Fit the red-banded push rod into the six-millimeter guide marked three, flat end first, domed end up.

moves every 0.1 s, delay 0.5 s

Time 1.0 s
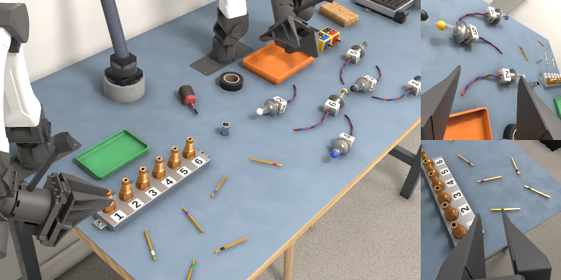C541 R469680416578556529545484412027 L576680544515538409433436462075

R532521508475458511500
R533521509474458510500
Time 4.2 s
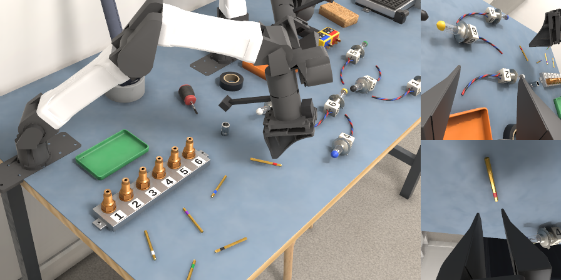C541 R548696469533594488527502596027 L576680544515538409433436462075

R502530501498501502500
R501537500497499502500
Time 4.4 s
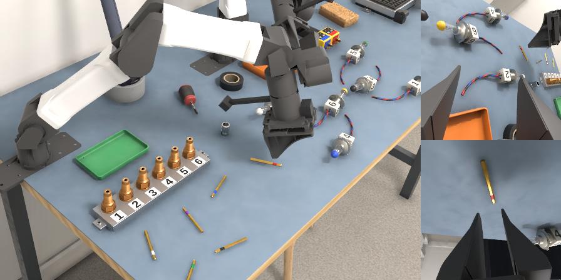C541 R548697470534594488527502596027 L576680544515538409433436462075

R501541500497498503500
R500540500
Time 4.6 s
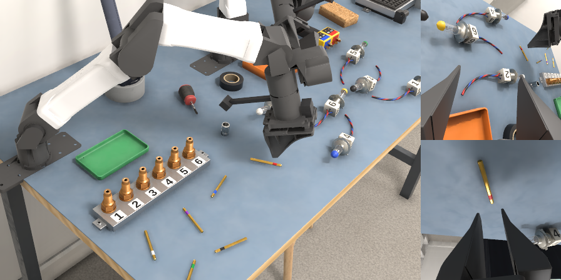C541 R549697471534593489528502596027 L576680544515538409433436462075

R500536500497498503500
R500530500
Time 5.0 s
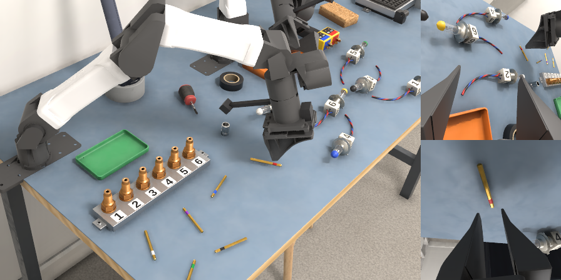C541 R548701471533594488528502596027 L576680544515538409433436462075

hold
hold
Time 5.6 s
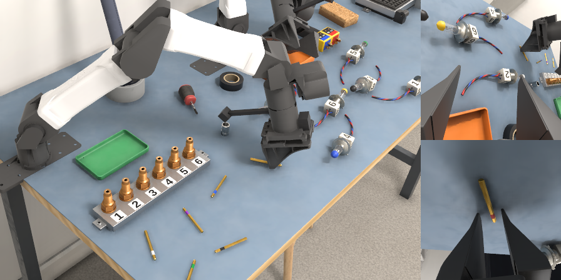C541 R548705471532594488527503596027 L576680544515538409433436462075

hold
hold
R491504492498517501500
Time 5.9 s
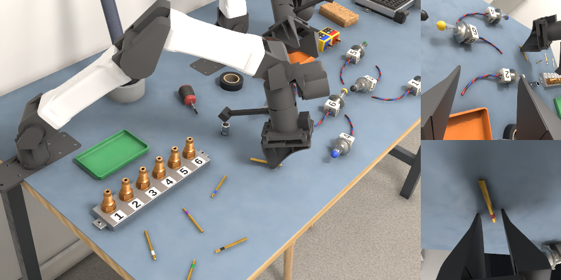C541 R548705471532594489527502596023 L576680544515538409433436462075

R486487490499535498500
R481483487499552496500
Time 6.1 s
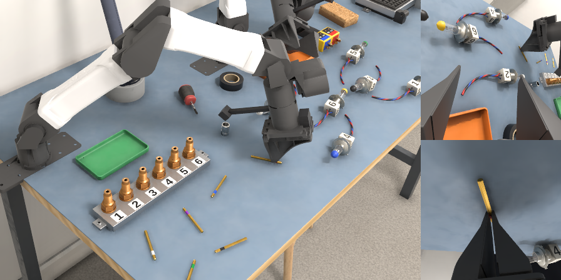C541 R549705472533594489526502597004 L576680544515538409433436462075

R476483486500561495500
R472484485500564495500
R471484483500564495500
R470485483500562495500
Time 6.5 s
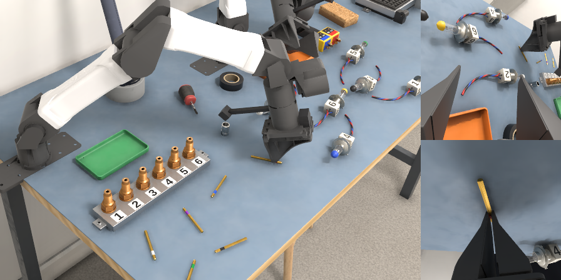C541 R549705472533594489526502596004 L576680544515538409433436462075

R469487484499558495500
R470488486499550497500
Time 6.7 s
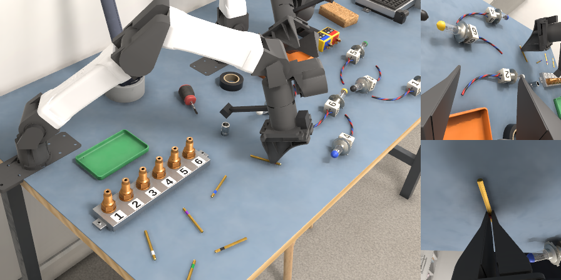C541 R548704471532593483542502591004 L576680544515538409433436462075

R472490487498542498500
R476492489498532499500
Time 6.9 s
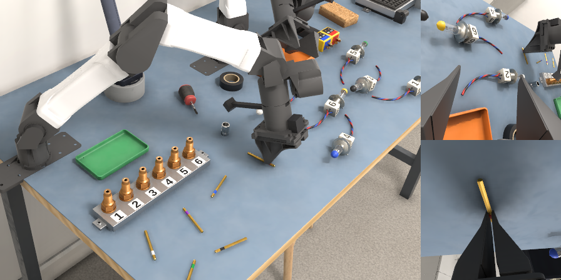C541 R544704470527593476565501576004 L576680544515538409433436462075

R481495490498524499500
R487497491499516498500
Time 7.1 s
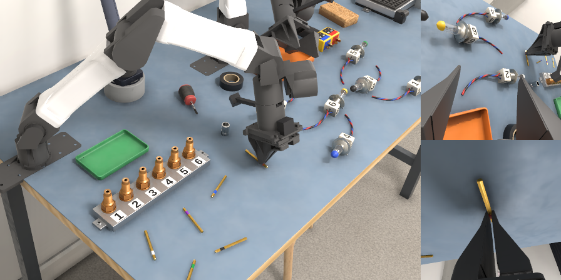C541 R541704469521593470583499556005 L576680544515538409433436462075

R494499492499510497500
R497499493
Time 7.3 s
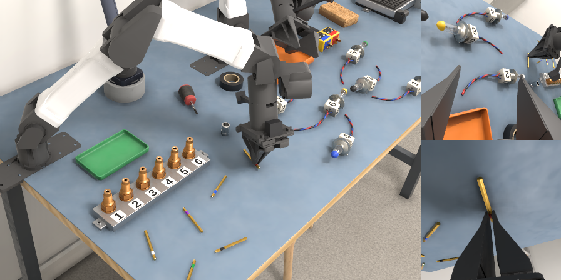C541 R537704468514593466593498536004 L576680544515538409433436462075

hold
hold
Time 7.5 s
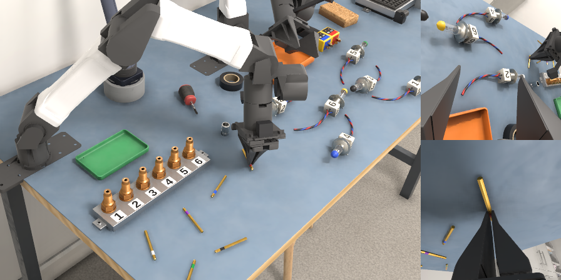C541 R535704467509593465598498520004 L576680544515538409433436462075

R498509494498503500500
R498518495498503502500
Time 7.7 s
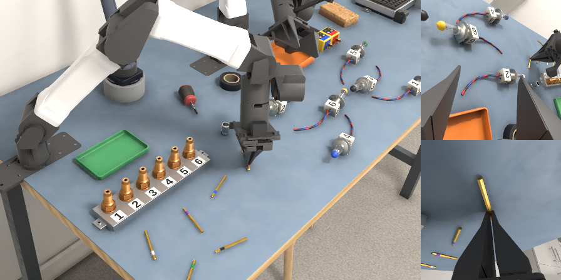C541 R533704467507593464599497512004 L576680544515538409433436462075

R498520495
hold
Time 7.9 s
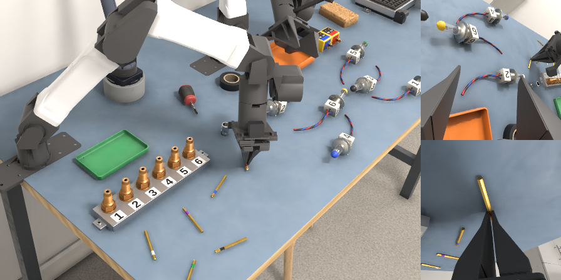C541 R533704467507593464600496509004 L576680544515538409433436462075

R498520494
hold
R498518495498502502523
R498510497499501501500
R498501501502500501500
R496493511515496503500
R493487521529493506500
R492488523543492508500
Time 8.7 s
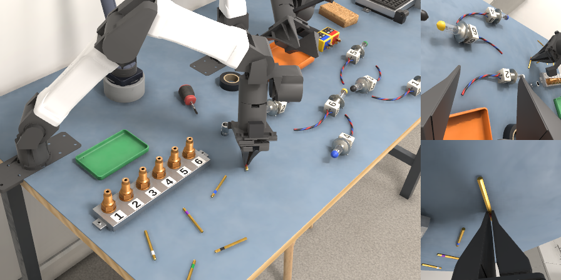C541 R533704467507593464600496509004 L576680544515538409433436462075

R494489520551493509500
R495493513553495508500
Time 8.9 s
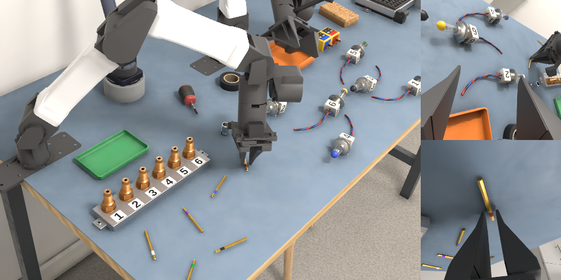C541 R533704467507593464600496509025 L576680544515538409433436462075

R494500508551497509500
R492506504544498510500
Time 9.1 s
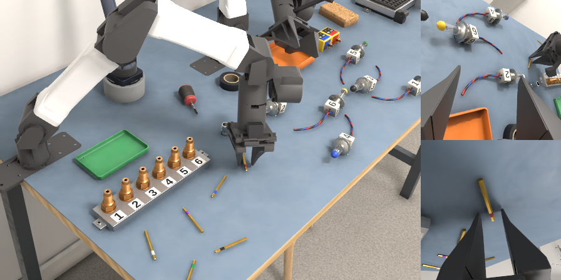C541 R532705467506593465600496509027 L576680544515538409433436462075

R493506502537499509500
R496505502528499506500
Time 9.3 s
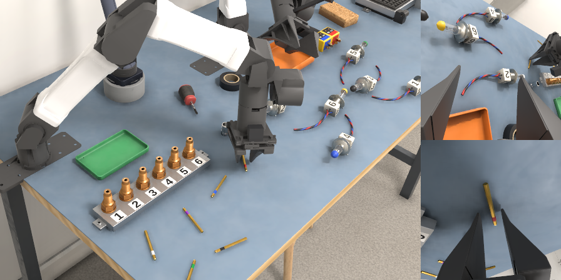C541 R532704470504598479599498511027 L576680544515538409433436462075

R497506501521500505500
R497510501515500505500
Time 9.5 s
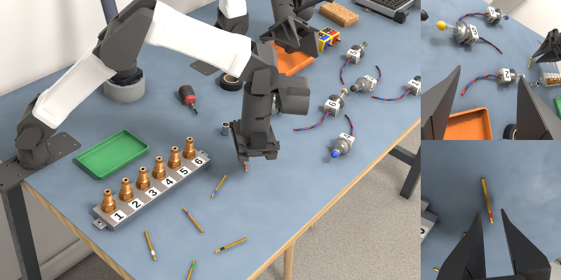C541 R533701470504600501599496511027 L576680544515538409433436462075

R497513499
R497512499507500504500
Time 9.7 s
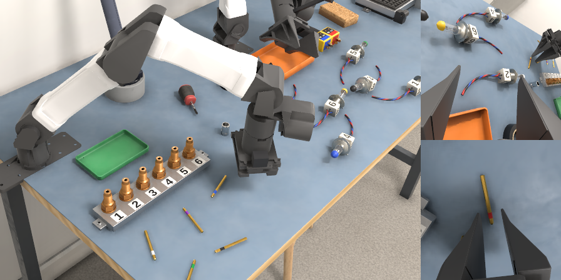C541 R532703468500598521599498510027 L576680544515538409433436462075

hold
R497509499
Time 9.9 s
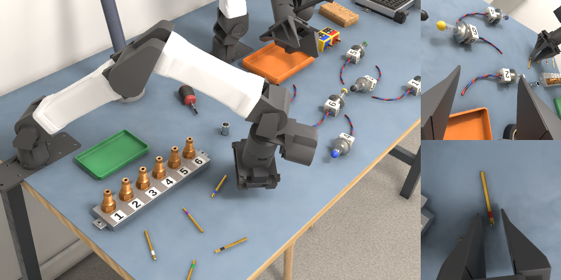C541 R532704467498594534600499509027 L576680544515538409433436462075

hold
R497509499502500503473
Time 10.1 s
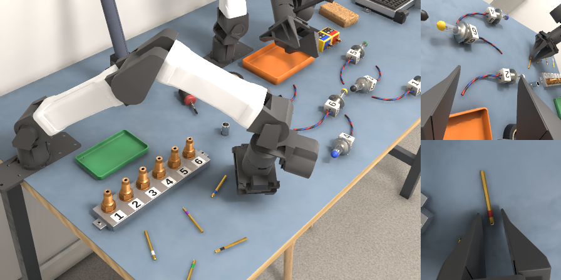C541 R532705467497591541600500509027 L576680544515538409433436462075

hold
hold
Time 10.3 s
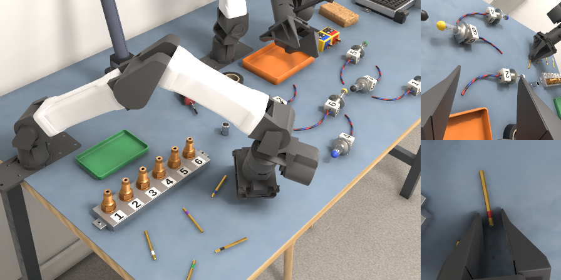C541 R532706467496590544600500509027 L576680544515538409433436462075

hold
hold
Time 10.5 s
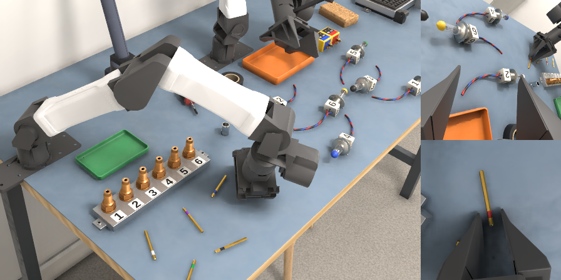C541 R532706467496589544600500508027 L576680544515538409433436462075

hold
R490492493493496501500
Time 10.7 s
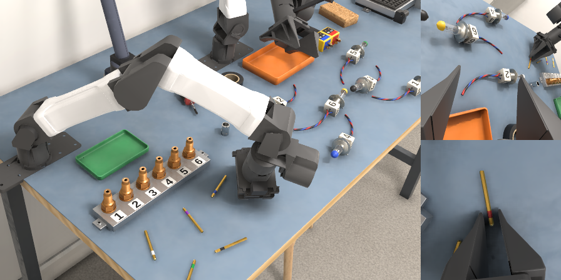C541 R532706467495589545600501509010 L576680544515538409433436462075

R482476485484493498500
R476462472471490492500
R471449459459487485500
R470441454453486479500
R471442455451485476500
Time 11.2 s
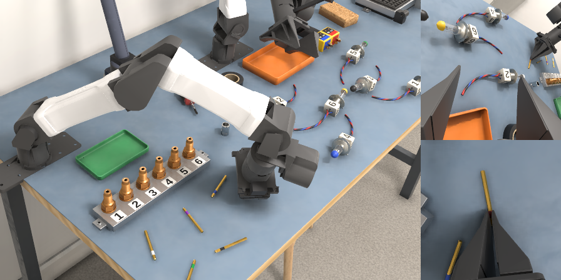C541 R532706467495589545600501509004 L576680544515538409433436462075

R467451459452486477500
R463460462453487481500
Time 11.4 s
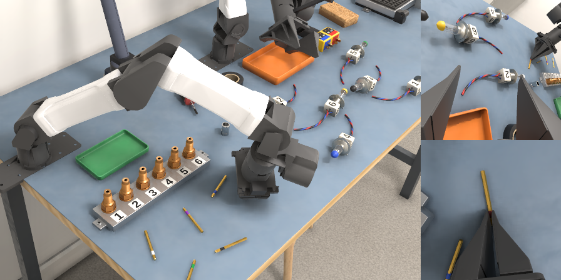C541 R531705466495591542599501510004 L576680544515538409433436462075

R461464463453488482500
R462463464453488482500
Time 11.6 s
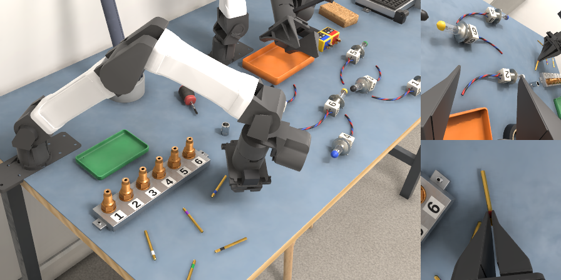C541 R524698462496596526599500515004 L576680544515538409433436462075

R461461467453489481500
R460461470453490481500
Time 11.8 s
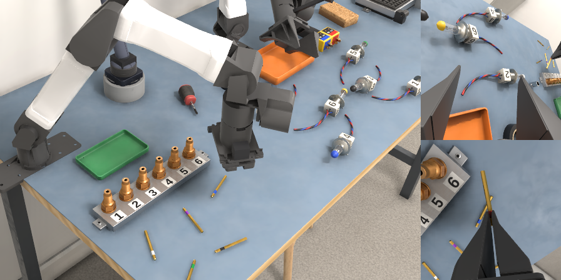C541 R519688457507600505597492522004 L576680544515538409433436462075

R458464474454490482500
R456469477456491483500
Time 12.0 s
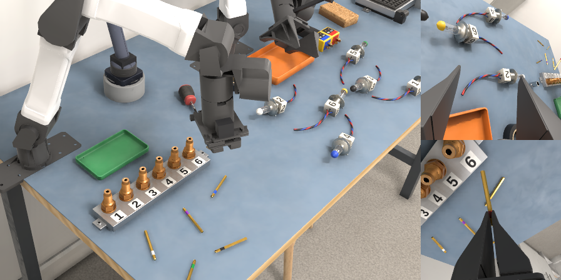C541 R512683454514598487595490529004 L576680544515538409433436462075

R457476481460492484500
R460482484466493485500
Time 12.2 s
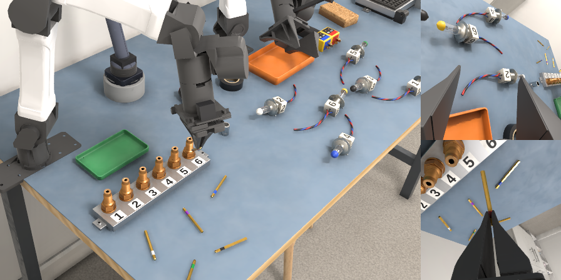C541 R504678450522593469592490537004 L576680544515538409433436462075

R469489488474494486500
R479495493481496488500
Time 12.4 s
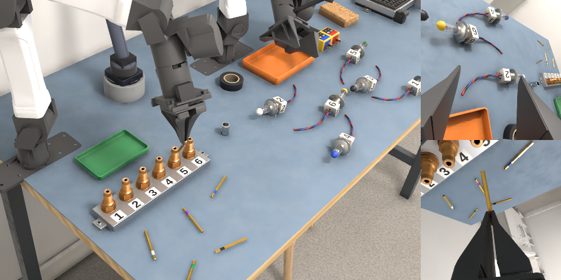C541 R497673448532583454589490544004 L576680544515538409433436462075

R491504497489499491500
R500512501494501493500
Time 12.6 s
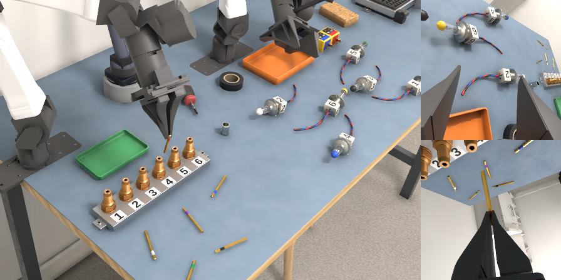C541 R490670447541570442586492551004 L576680544515538409433436462075

R503516502497501496500
R503515502
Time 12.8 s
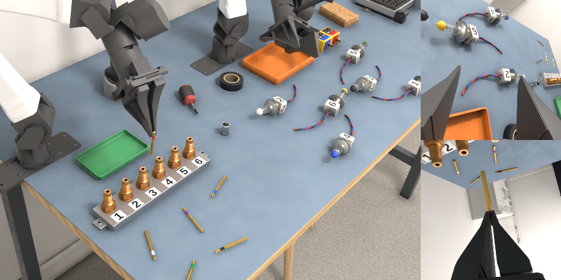C541 R481668446550556434582495557004 L576680544515538409433436462075

R504510501499501497500
R504504501
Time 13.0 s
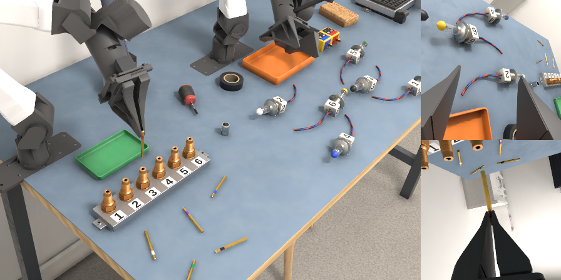C541 R479668445553551432581495559004 L576680544515538409433436462075

hold
hold
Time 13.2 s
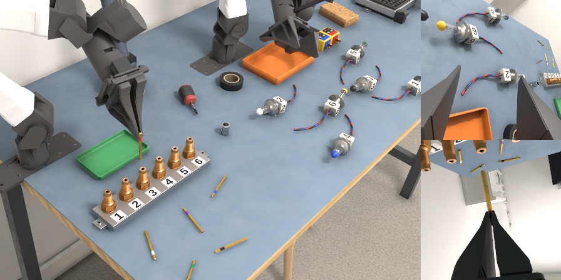C541 R478670446554548431580496560004 L576680544515538409433436462075

R503501500
hold
